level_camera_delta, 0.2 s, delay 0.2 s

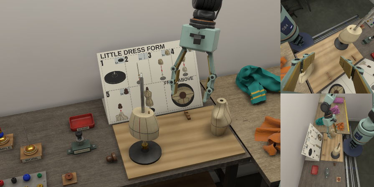R 148 793 1087, -17 93 -34, -91 -2 42, 106. Camera 1009, -3 59 81, 100 4 0

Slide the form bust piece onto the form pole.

R603514525519501489500
